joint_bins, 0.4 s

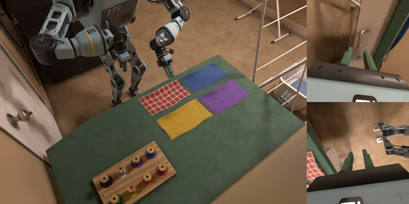R joints 106 54 -92 132 78 -86 -3, 368 -208 867, 0 0 -100, -99 15 0, 29. L joints 65 23 -80 105 -6 -73 -15, 510 32 742, 76 -13 -64, 63 -11 77, 35. Torso joints 409. Base. Camera 1061 -619 1645, -43 39 -81, 68 74 0

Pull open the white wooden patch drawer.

128 128 128 128 128 128 128 67 132 123 125 110 130 140 131 81 128 128 128 128
